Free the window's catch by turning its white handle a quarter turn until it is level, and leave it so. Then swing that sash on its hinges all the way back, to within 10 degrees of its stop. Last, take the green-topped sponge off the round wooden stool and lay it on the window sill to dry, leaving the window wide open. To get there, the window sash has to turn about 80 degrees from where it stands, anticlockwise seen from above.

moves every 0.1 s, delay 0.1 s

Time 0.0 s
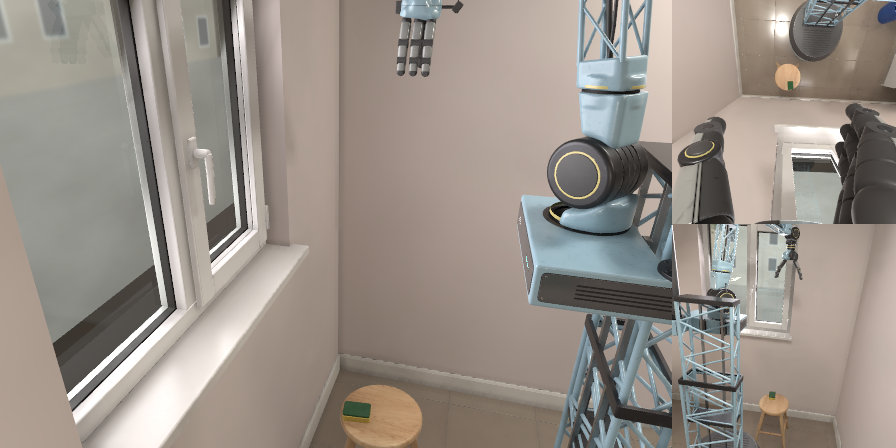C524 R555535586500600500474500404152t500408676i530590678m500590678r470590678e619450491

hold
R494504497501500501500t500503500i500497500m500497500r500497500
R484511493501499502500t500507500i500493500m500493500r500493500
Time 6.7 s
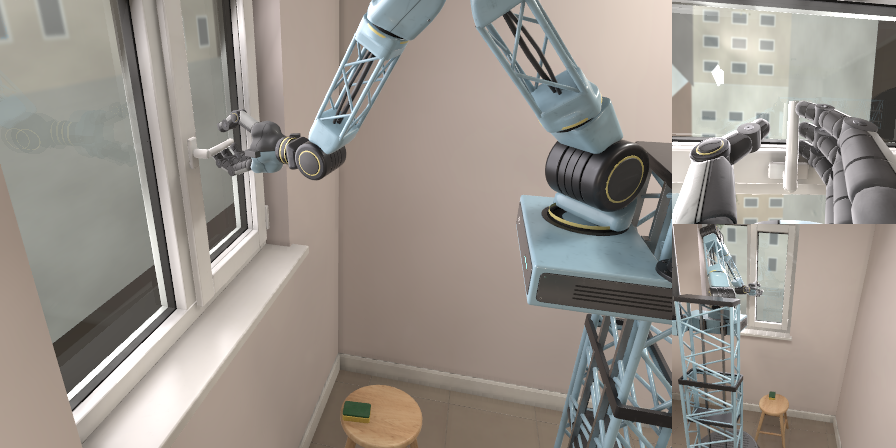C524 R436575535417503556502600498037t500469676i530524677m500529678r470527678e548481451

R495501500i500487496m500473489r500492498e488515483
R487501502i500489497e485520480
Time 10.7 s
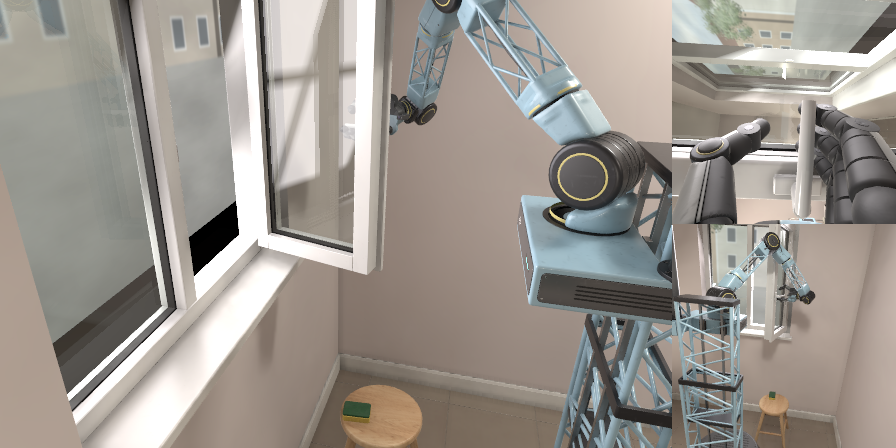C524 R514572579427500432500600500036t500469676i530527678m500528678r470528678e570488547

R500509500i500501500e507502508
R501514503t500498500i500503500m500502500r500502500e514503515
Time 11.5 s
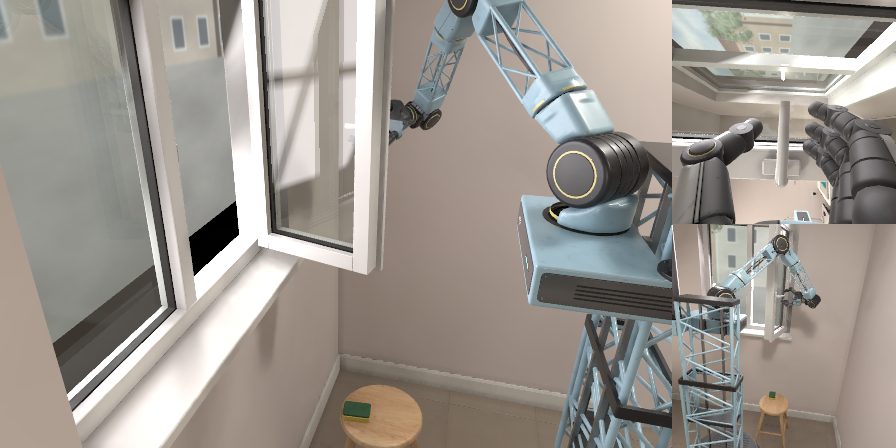C524 R521578591425499434499600500062t500457676i530542678m500542678r470542678e584491560

R510531515499522508500t500487500i500512500m500512500r500512500e540511526
R507534513499524508500t500487500i500512500m500512500r500512500e531515523
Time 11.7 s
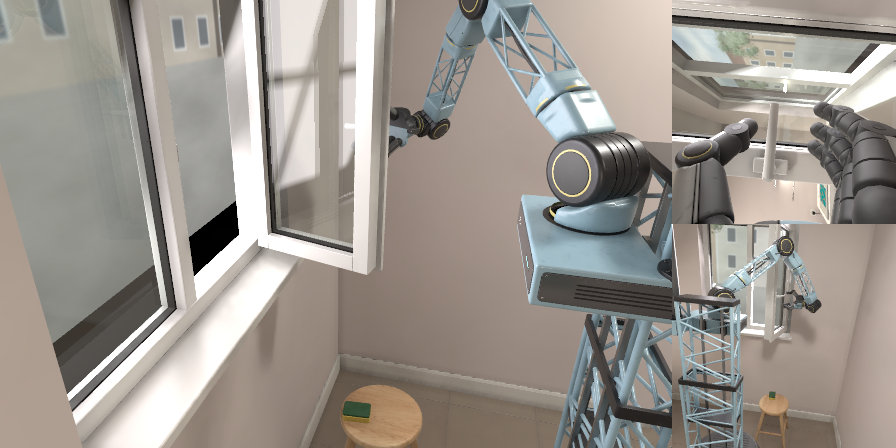C524 R523584595417495444493600500076t500450676i530549678m500549678r470549678e592493566

R506537513499525508500t500487500i500512500m500512500r500512500
R504540513498525507500t500488500i500511500m500512500r500512500
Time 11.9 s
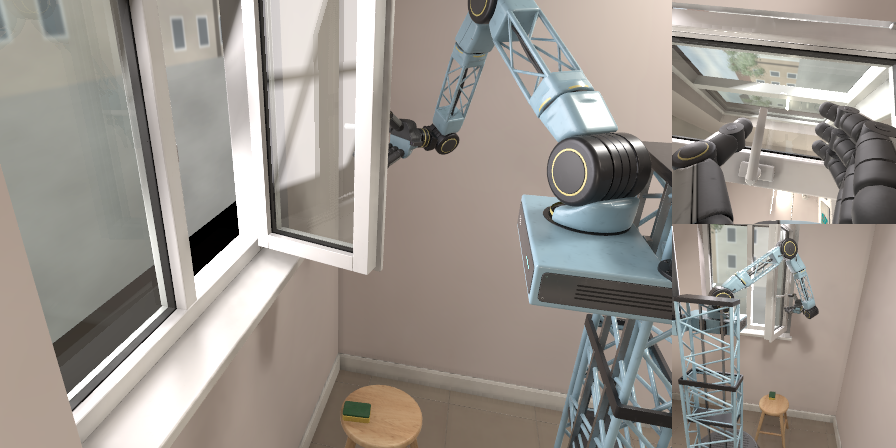C524 R524590598410489458487599501090t500443676i530556678m500556678r470556679e599496571

R503544513497525505500t500488500i500511500m500511500r500511500
R503544512497524502500t500491499e490528517
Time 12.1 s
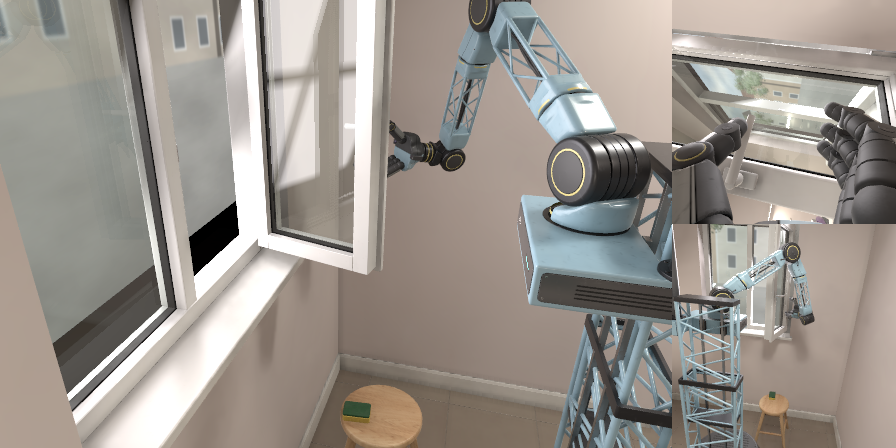C524 R525598601405483475482598502104t500436677i530563679m500563679r470563679e601502575

R503539510496521500500e470524507
R500532508496517498500r500502499e454521498
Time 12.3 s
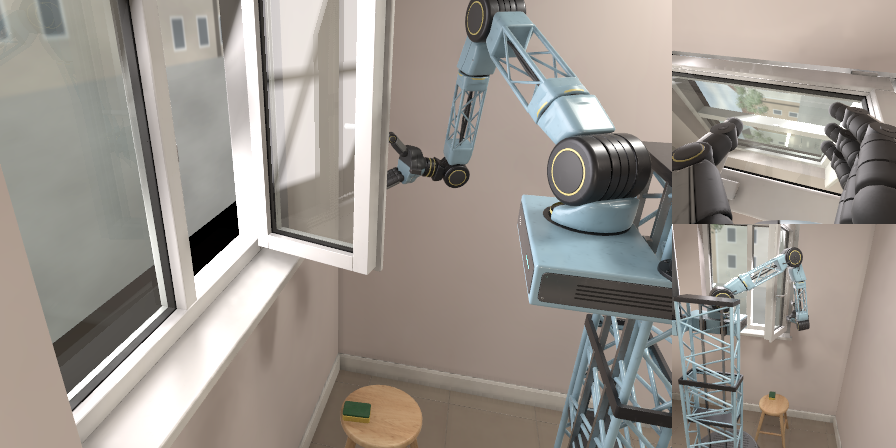C524 R526607604402482491481598502114t500430676i530568679m500568679r470568679e601508579

R499530506495516498500m500501500e455521496
R500536508493518497500e470522501
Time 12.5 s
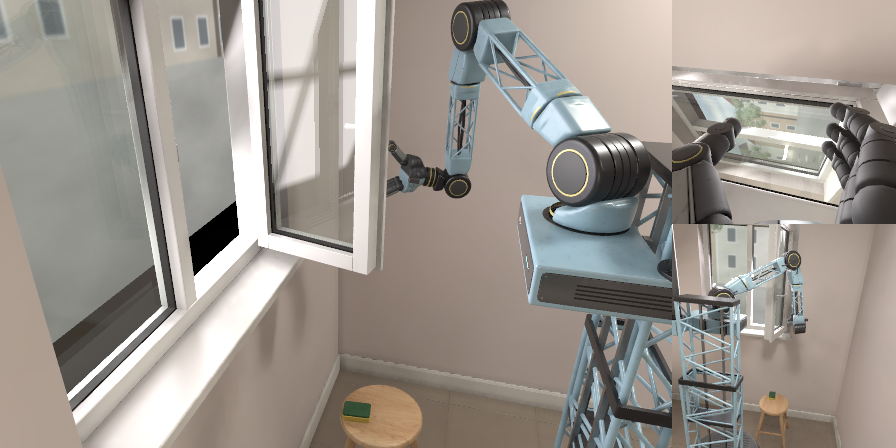C524 R525614606402483502483598501116t500429676i530569679m500568678r470569678e592512579

R501545510490521495500e486524507
R500549510487521494500
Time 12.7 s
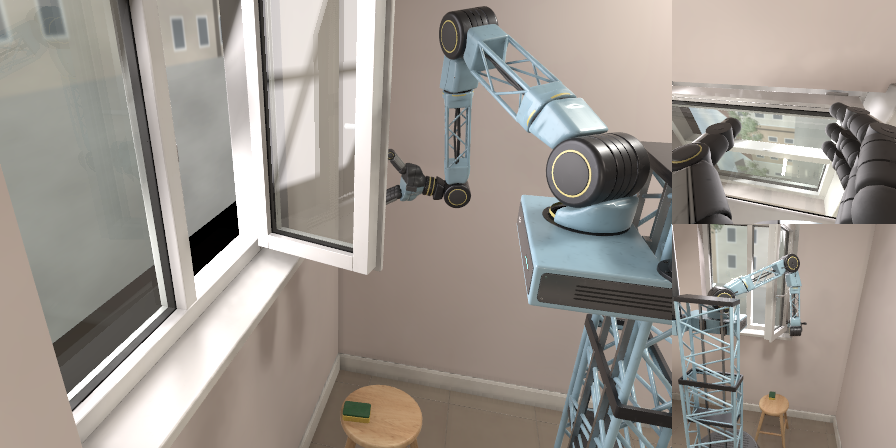C524 R526621608402485515485599498117t500429676i530569679m500569679r470569678e586517579

R498549508484520494500
R498549507482519493500
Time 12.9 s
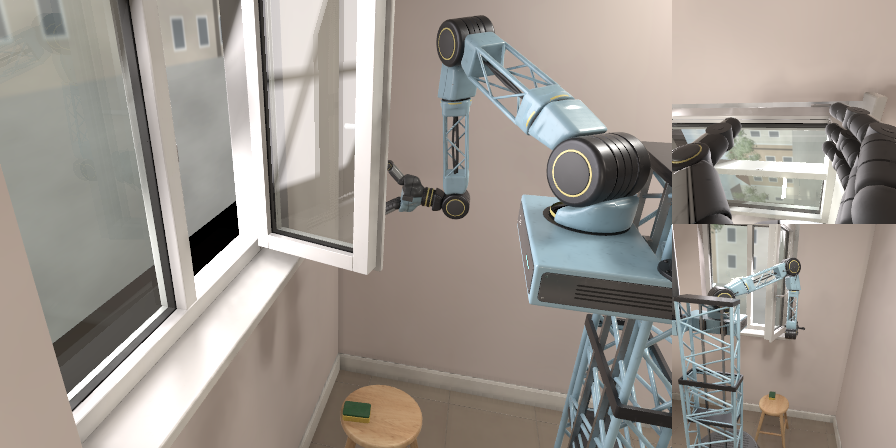C524 R526632611405491530488599491117t500429676i530569679m500569679r470569678e585522582

R498547507481518492500e495511503
R498545505480516492500e496506501
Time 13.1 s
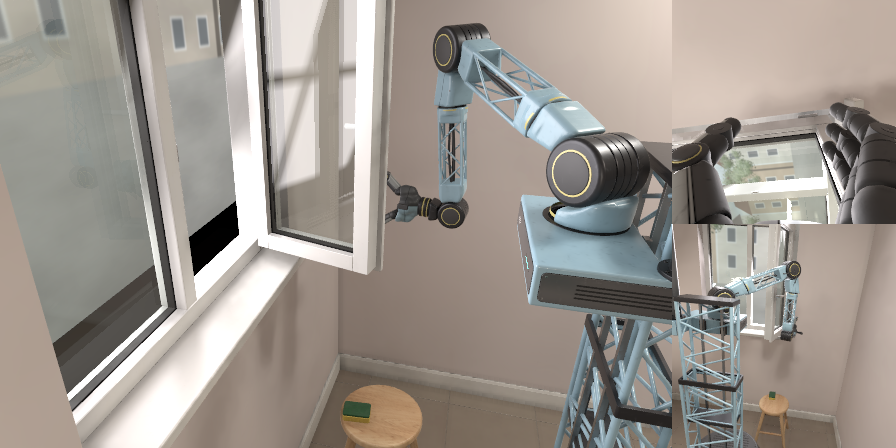C524 R525642613409500542490597480117t500429676i530569679m500569679r470569678e583526583

R497542505479514492500e494502498
R496541503478513492500e495498497
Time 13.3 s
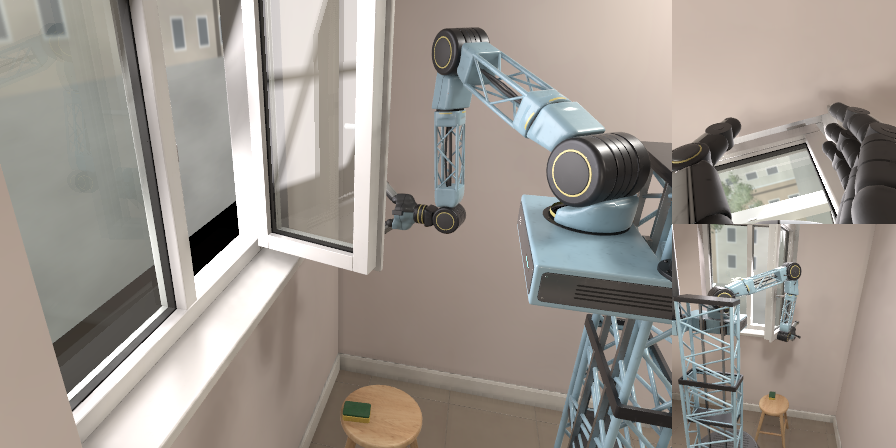C524 R525651614415511551492594467117t500429676i530569678m500569679r470569678e583528584

R496539503478512491500
R496538502477511491500
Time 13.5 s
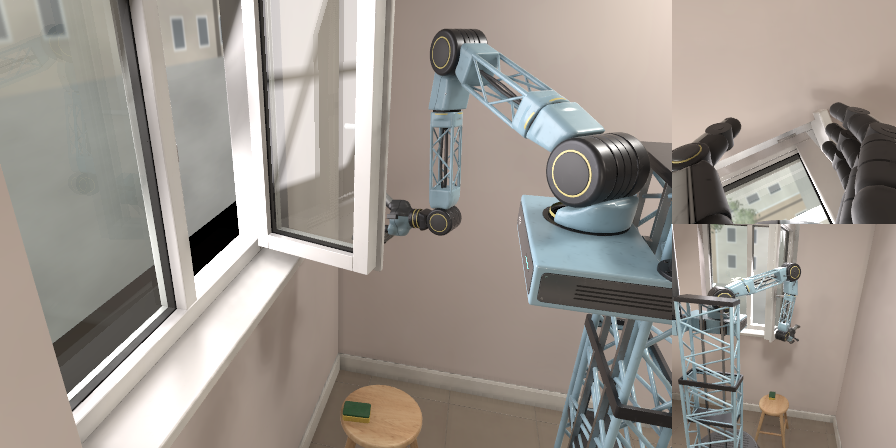C524 R524660615420523555493588454117t500429676i530569678m500569679r470569678e582529584

R496536502477509491500e496490494
R494537501476506490500e499491495
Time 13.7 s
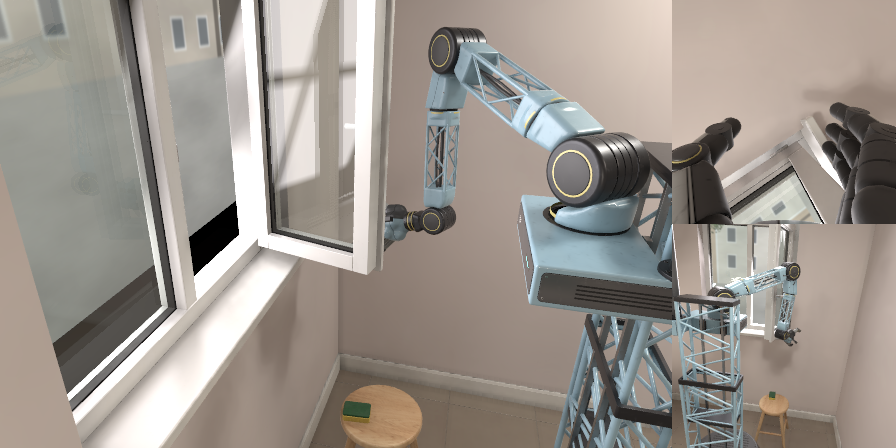C524 R523668616426536556494580441117t500429676i530569678m500569679r470569678e580528583

R495539501476503489500e500493497
R494540500477499487500e503498500
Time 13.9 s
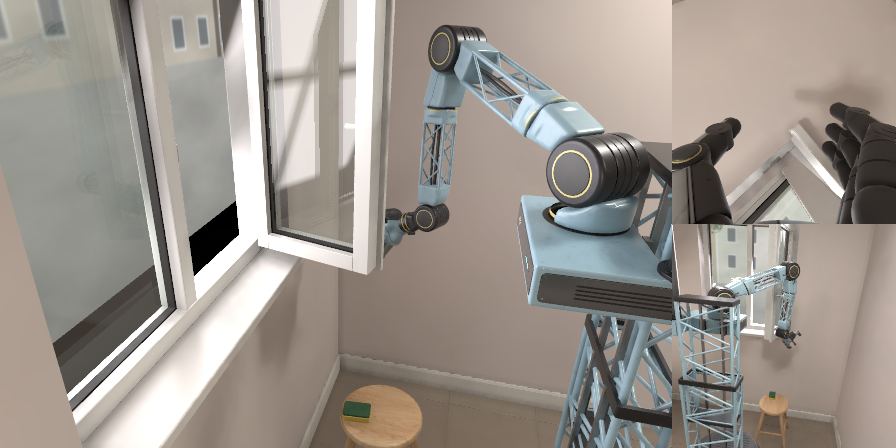C524 R522676616430550551497570428117t500429676i530569678m500569679r470569678e580527582

R493541498478495486500e508503505
R493539497480492486500e515509510
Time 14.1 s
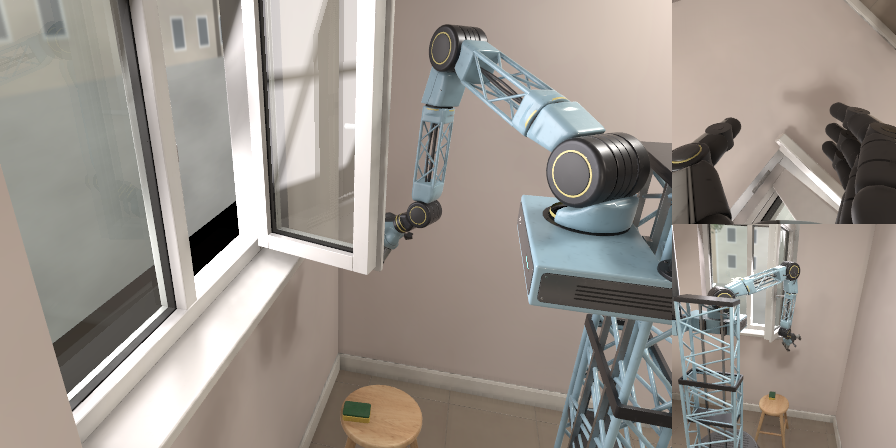C524 R521685616435563542504558418117t500429676i530569678m500569679r470569678e581527582

R493536496481490486500
R495530497484491488500
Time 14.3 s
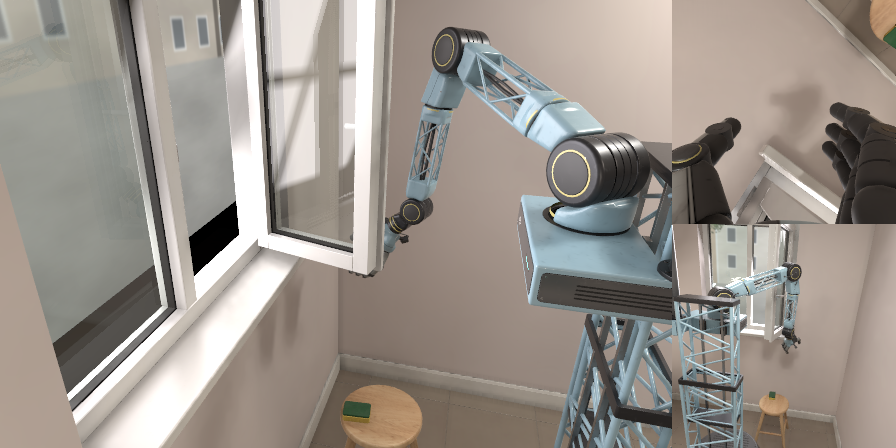C524 R519693615439574529513546412117t500429676i530569678m500569679r470569678e583528584

R497521498488493491500
R497516497490494493500
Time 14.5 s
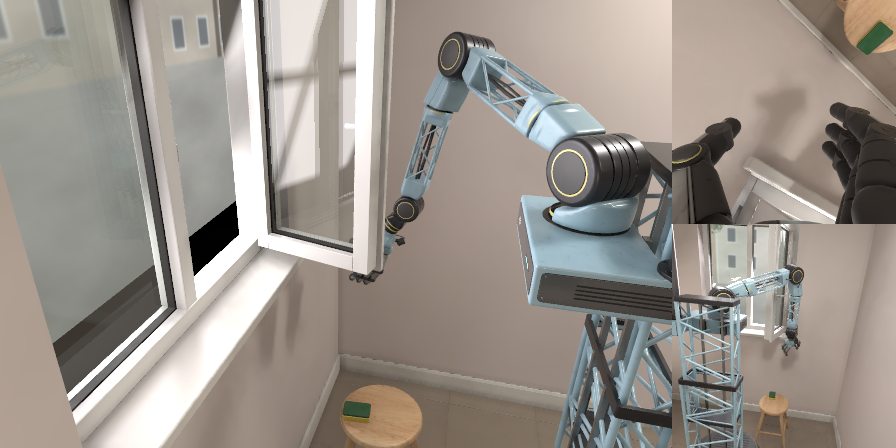C524 R518699614444581517522535409117t500429676i530569678m500569679r470569678e588532587

R496515496490494494500
R496518497491495494500
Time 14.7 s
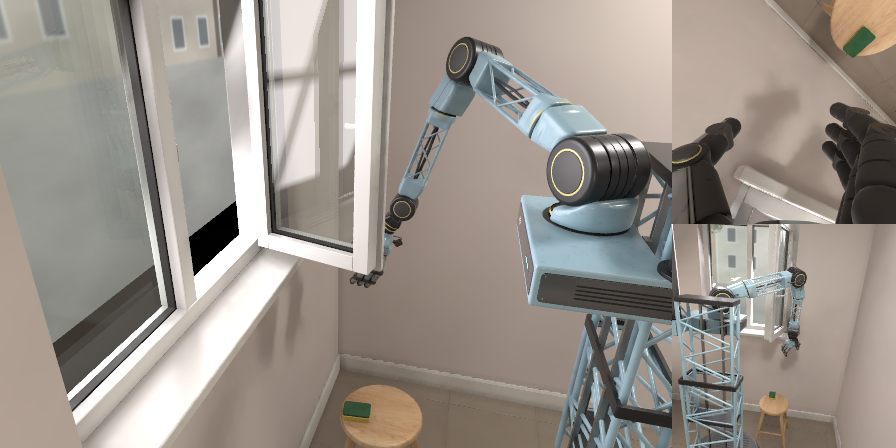C524 R517702613447584510527528408117t500429676i530569678m500569679r470569678e595536591

R496519500492496494500
R494520498492495494500e555561518
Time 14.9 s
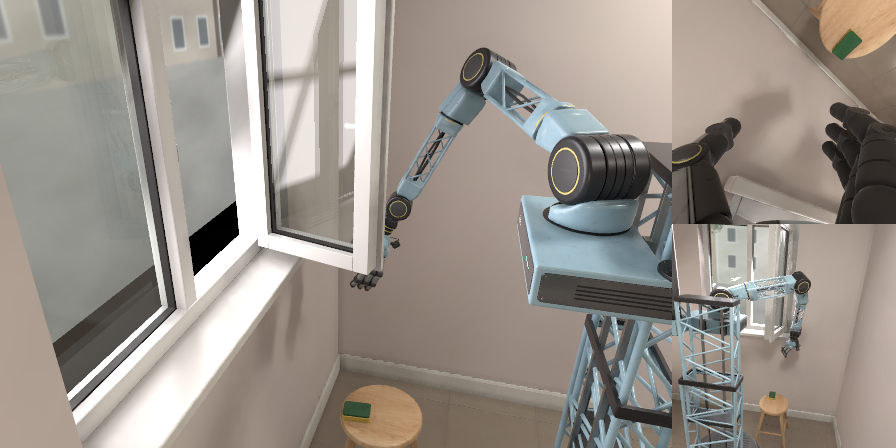C524 R517706613451587503531521407117t500429676i530569678m500569679r470569678e606544596

R496518498493496496500e538551511
R497517498495498498500
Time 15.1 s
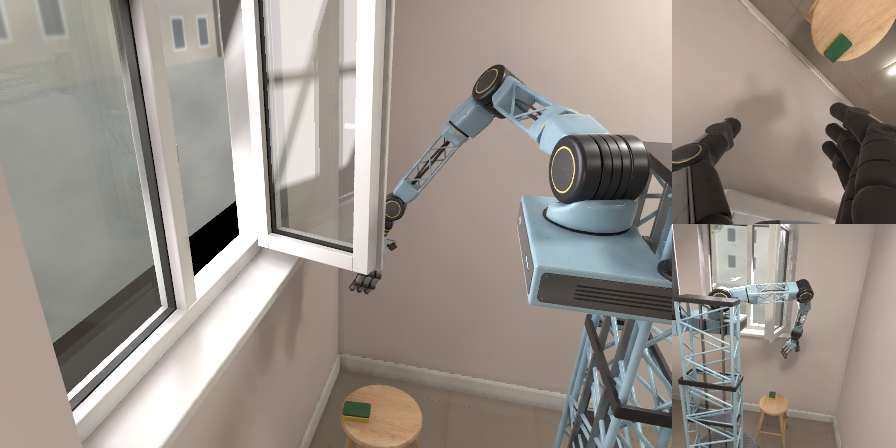C524 R516710613455589497535514408117t500429676i530569678m500569679r470569678e617556600

R497512499497499499500
hold
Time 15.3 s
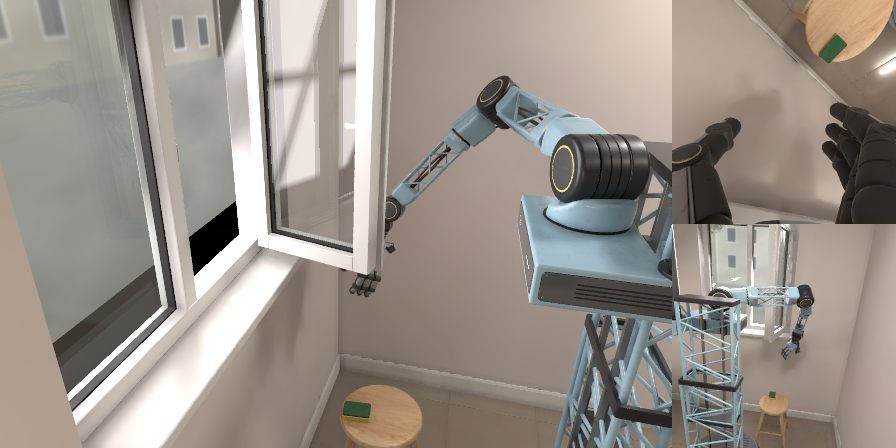C524 R515713613456590494536511408117t500429676i530569678m500569679r470569678e621564601

hold
hold
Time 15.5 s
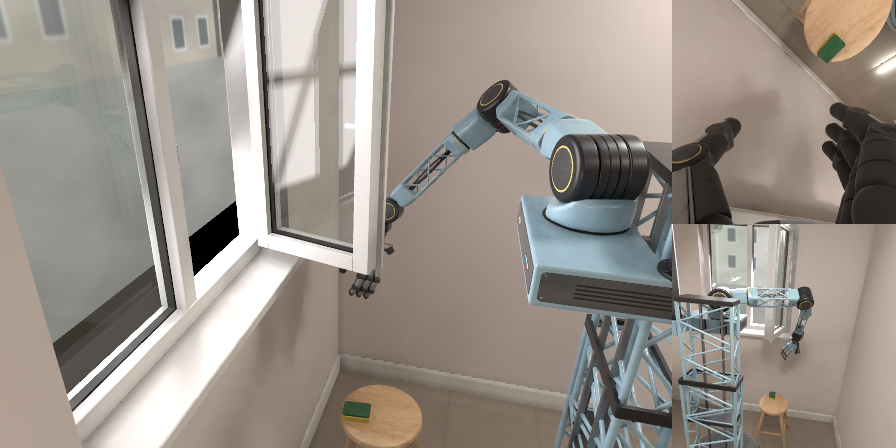C524 R515714612456590493537510408117t500429676i530569678m500569679r470569678e622567601

hold
R500502500
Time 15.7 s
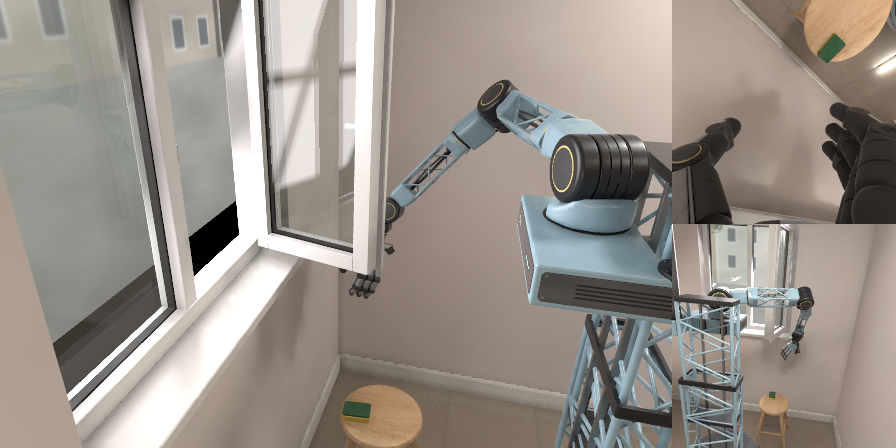C524 R515714612456590493537510408117t500429676i530569678m500569679r470569678e622567601

R500506500e498505500
R500511500e498509499
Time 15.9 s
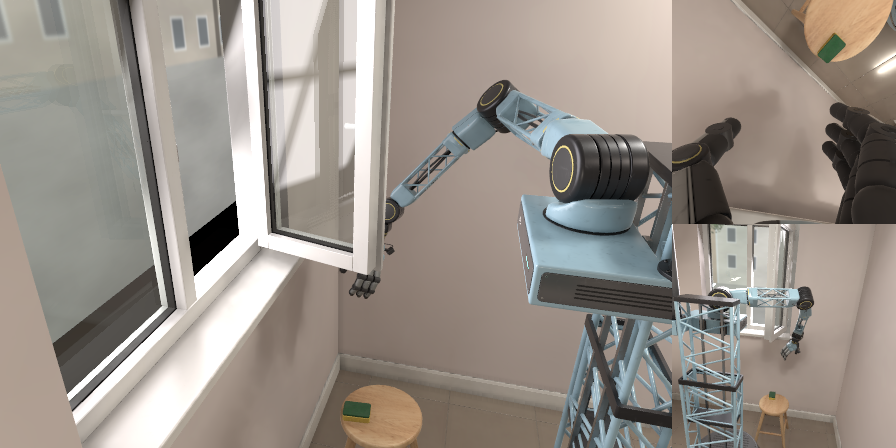C524 R515714613456590493537511408117t500429676i530569678m500569679r470569678e622567601

R500515499e499515500
R500519499e500519500
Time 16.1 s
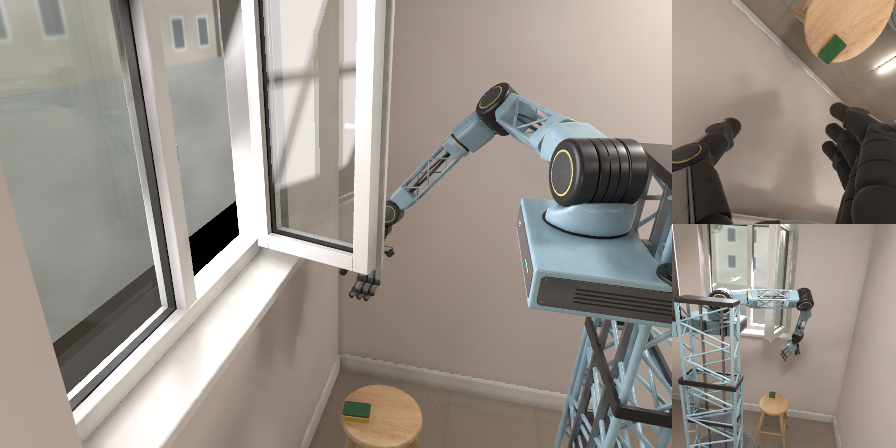C524 R515717613456590493537511408117t500429676i530569678m500569679r470569678e622569601

R500523500e499523500
R500528500e499527500
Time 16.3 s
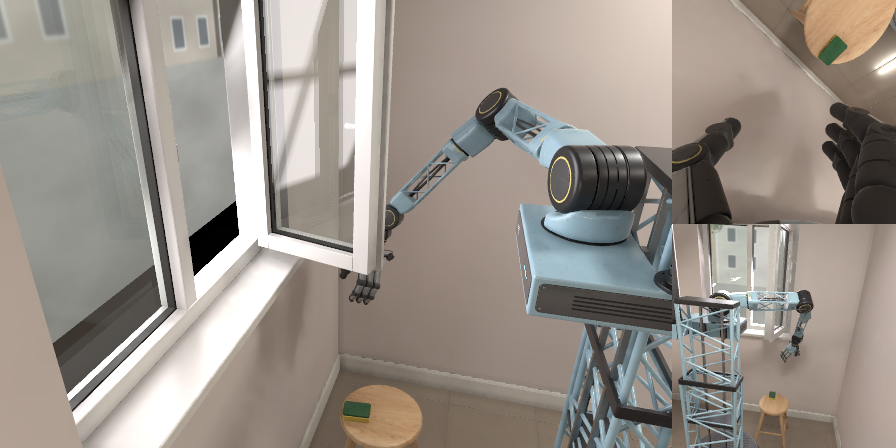C524 R515721612456590493537511408117t500429676i530569678m500569679r470569678e622572601

R499526500e499526500
R500524499e500524500
